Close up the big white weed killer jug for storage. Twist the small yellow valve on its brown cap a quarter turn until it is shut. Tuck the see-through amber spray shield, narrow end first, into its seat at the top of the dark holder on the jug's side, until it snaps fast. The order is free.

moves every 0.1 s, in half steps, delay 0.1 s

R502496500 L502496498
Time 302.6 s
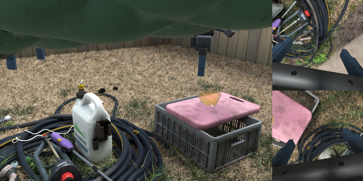C519 R558559477500600500476500403110e659450530 L428539415500600500477500403110e470495296

R506500509501506506500
R511506526504518513500
R521514547506530523500
R532520565506540531500
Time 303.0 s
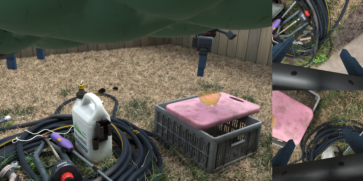C519 R559560480494600502468500405110e660444528 L428539415500600500477500403110e470495296

R545526577506546533500
R553532582504548532500
R563540580501548530500 L500498500
R570544575503546528500
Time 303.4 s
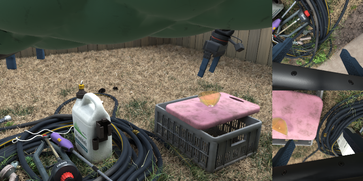C519 R569567497473596511440492421110e669428520 L428539415500600500477500403110e470495296

R571548564507546525500e558530494
R565546553510544521500e543538500
R563548547511542518500e539554503
R554550541517544517500e535574512
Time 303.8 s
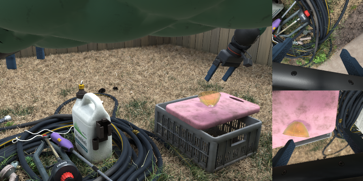C519 R583578510463589525420483443110e682431517 L428539415500600500477500403110e470495296

R548556538522548518500
R530550533523544516500
R513540528523538512500
R504526520518528507500
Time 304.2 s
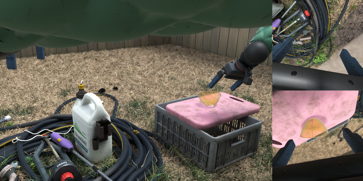C519 R592589517464579549408478468110e687447520 L428539415500600500477500403110e470495297

R498516513513518504500
R499506506506510501500
hold
L502496500
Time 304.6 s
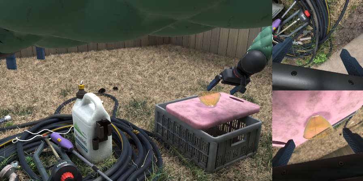C519 R592593520469574559405478477110e683456524 L428539415500600500476500403110e470495297

hold
hold
hold
R502494498
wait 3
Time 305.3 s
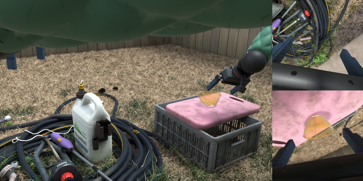C519 R592592520469575559405478477110e683455524 L428539415500600500477500403110e470495297

R494504523500502500500
R486516547500504502500
R478534559500506502500
R474548560500508500500
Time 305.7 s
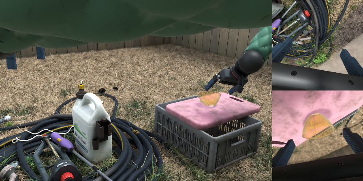C519 R590594525469574559405478479110e682456524 L428539415500600500477500403110e470495297

R477550551
R482540538
R488526525
R493516518
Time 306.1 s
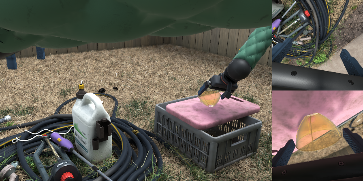C519 R586604535472575560404478482110e676464527 L428539415500600500476500403110e470495297

R495506507
R498500502
hold
R502496500
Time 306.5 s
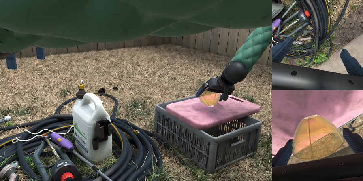C519 R584607538471575560404478482110e674466528 L428539415500600500477500403110e470495297

R502496500500500500494
hold
hold
R500496498500500500494
hold
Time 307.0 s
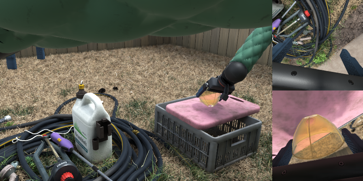C519 R585607538471575560404478482104e674466528 L428539415500600500477500403110e470495297

hold
R500492500502500500494
R495470497
R482446491500498498500
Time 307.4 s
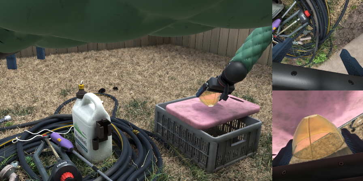C519 R584606537472574560404478482104e674466528 L428539415500600500477500403110e470495297

R453430478494496489500
R422428463491492481500
R400440451488490478500
R390456445489490475500 L500498498
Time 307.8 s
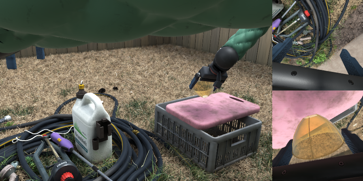C519 R572593532476580556403486479104e676463527 L428539415500600500477500403110e470495296

R383468440489490474500
R385476440489490474500 L502496498
R385480436487490474500
R387482437487490476500 L502496500
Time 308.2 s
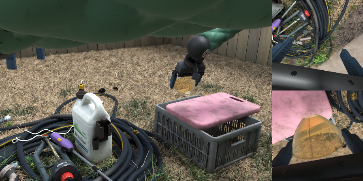C519 R548587520489588547404503472104e662477532 L428539415500600500476500403110e470495297

R389484439489490475500
R389486437489490474500e368586500
R389488435489490474500e356580490
R389486435489488474500e352572480
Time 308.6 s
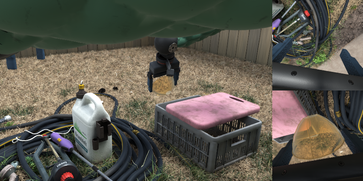C519 R524585507503592538408518464104e637496534 L428539415500600500477500403110e470495297

R389488435489488474500e350568470
R389490437489490474500e347560461
R385492438489490472500e347554453
R388494445489490474500e354546445
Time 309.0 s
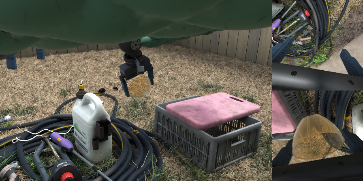C519 R500583493520593531417532455104e606509529 L428539415500600500477500403110e470494296

R392500457490490477500e365538441 L502496498
R406506474491492481500e386530443 L502496498
R432512496494496489500e421520457
R457514510499498496500
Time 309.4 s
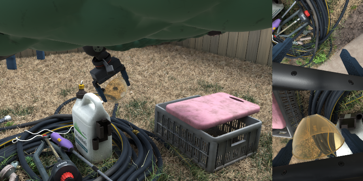C519 R479584486533591525426542447104e579516518 L428539415500600500477500403110e470494296

R479510510 L502496500
hold
hold
hold
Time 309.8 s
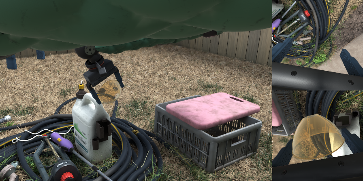C519 R474586488534591526427542447104e574517515 L428539415500600500477500403110e470494296

L502496498
hold
hold
R502496502
L500498500
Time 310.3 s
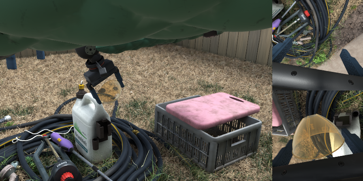C519 R475587488533591526427542447104e574517515 L428539415500600500477500403110e470494296

hold
hold
L502496498
R493500497498500498500
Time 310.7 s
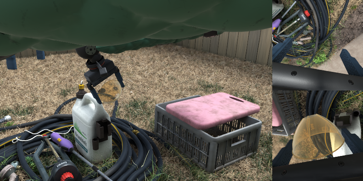C519 R475587488534591526427542447104e574517515 L428539415500600500476500403110e470494297

R481510493
R472522493496502501500
R473532495
R477536498496502501500
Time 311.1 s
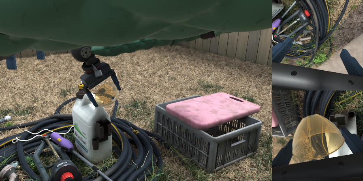C519 R471590487534591523426541446104e571519513 L428539415500600500477500403110e470494296

R486534499
R494528501
R498522500500500502500
R500516500
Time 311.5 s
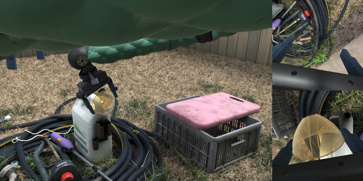C519 R468598487534591522426541446104e568522510 L428539415500600500477500403110e470494296

R502512500
R502512498
R500514498
R500516500
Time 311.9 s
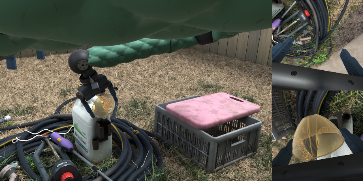C519 R468601487534591522426541446104e568524509 L428539415500600500477500403110e470494296

R502522498
R502526500
R504526497
hold
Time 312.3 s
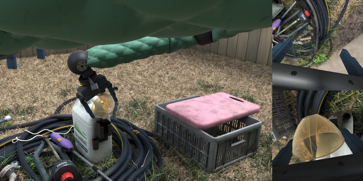C519 R468602487535591523426541447104e567525508 L428538415500600500476500403110e470494297

R504528499
L500498500
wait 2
R502516498e497504496
R502504498
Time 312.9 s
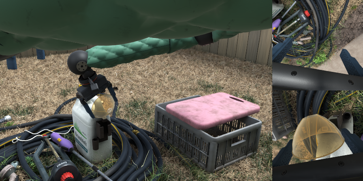C519 R468602487535591523426541447104e567525508 L428539415500600500477500403110e471495297

R500496498
R500490498
R500488498
hold
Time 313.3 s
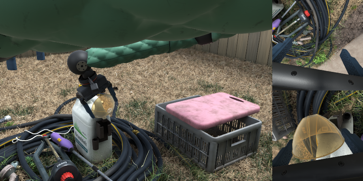C519 R468601487535591522426541447104e567524509 L428539415500600500477500403110e470495297

L502494498
hold
R500490498500500500490 L502496498
R500492498
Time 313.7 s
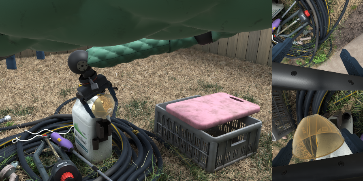C519 R468601487534591522426541447104e568523509 L428539415500600500477500403110e470494296

R505500503503500495508
hold
hold
R502500502
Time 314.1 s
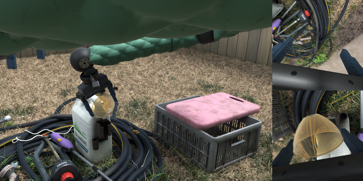C519 R467601487530593519424536446110e570523510 L428538415500600500476500403110e470494297

R502496498
R502486489
R503474483 L502496500
R494454481
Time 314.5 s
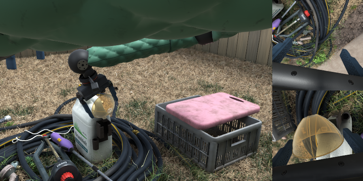C519 R468601487534592521426540446110e568523509 L428539415500600500477500403110e470494296

R486434488
R469420506496494503500
R455418531491490508460e482468501
R447428552486486515460e489466506
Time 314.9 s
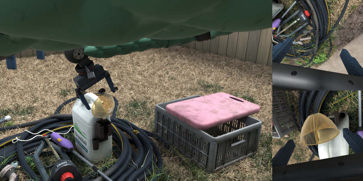C519 R464589485533592521426539445110e566520510 L428539415500600500477500403110e470494296

R445438565485482517460
R446454573485480517460
R446464581483480519460
R449476589483480519477
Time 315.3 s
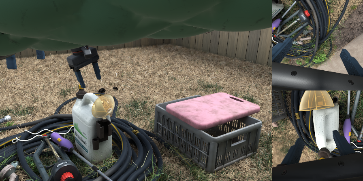C519 R453576498520597514430525433059e566513512 L428539415500600500477500403110e470494296

R453484588483480519500
R456494581485480519500
R463504574489484516500
R475514551492490512500
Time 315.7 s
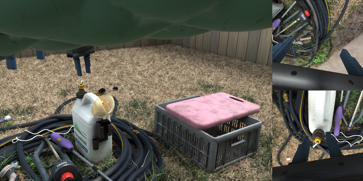C519 R442573516506600504439507421036e566511512 L428539415500600500477500403110e470494296

R487520531495494507500e481508487
R494512511e484504489
R498500502e486508488
hold
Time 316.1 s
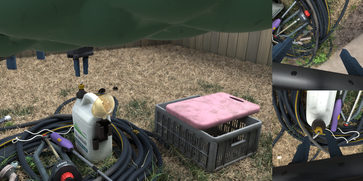C519 R439577524500600499443500418036e564511512 L428539415500600500477500403110e470495296

hold
hold
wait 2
R499496494
hold
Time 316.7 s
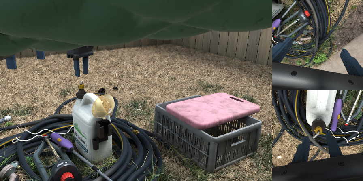C519 R439577524500600500443500418036e564512511 L428539415500600500477500403110e470494296

hold
hold
R502522502
R503546504
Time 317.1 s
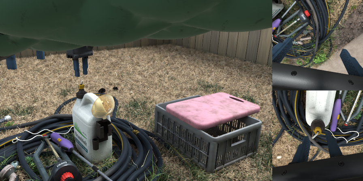C519 R438577523500600500443500418036e564512511 L428539415500600500477500403110e470494296

R502560502
R502552502
R502534500
R502522500502500502477
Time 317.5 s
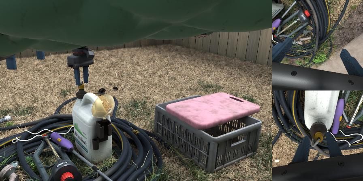C519 R439588524500600499443500418036e563516509 L428539415500600500477500403110e470494296

R502508500
hold
hold
hold
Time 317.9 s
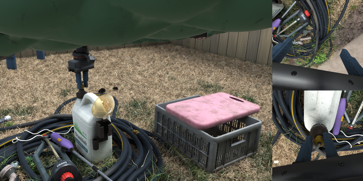C519 R439592524500600500443500418022e564518509 L428539415500600500477500403110e470494296

hold
R500494498500502500500
R500494498500520500500
R499494496500542500500e486506488
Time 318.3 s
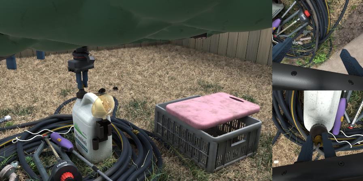C519 R439592524500600500443500418022e563518509 L428539415500600500477500403110e470494296

R499494496500570500500
R499494496500590500500
R497494496500602500500e483514483
R495494497500608500500
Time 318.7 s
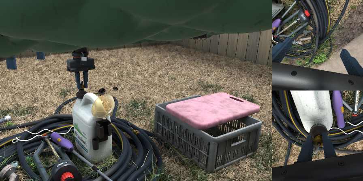C519 R438592524500600500413500451022e563519508 L428539415500600500477500403110e470495296

R495494497500608500500
R496494499500606500500
R496494499500590502500e483512483
R498494500500576502500
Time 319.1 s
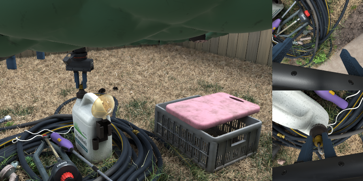C519 R437592523500600500403500525022e562521507 L428539415500600500477500403110e470494296

R498494500500552500500
R500494500500532500500
R500494500500516502500
hold
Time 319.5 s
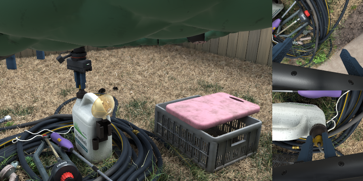C519 R437592523501600500420501561022e561522506 L428539415500600500477500403110e470494296

hold
R500496500500504502518
hold
hold
hold
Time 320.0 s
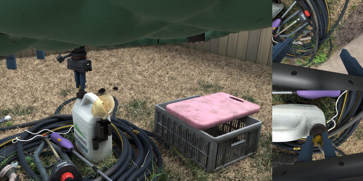C519 R437592523500600500422500563026e561522506 L428539415500600500477500403110e470494296

R502492498
R502476498
R502454498
R500426498
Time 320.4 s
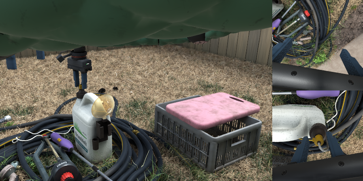C519 R437591523500600500423500564040e562522506 L428539415500600500477500403110e470494296

R500406500500500500520e489468506
R500396500e489462508
R502406498
R502424498
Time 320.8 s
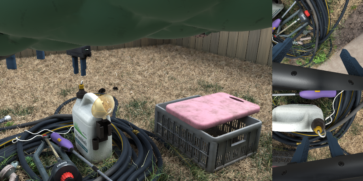C519 R437574523500600500423500564044e563515509 L428539415500600500477500403110e470494296

R502448500
R502472500
hold
hold
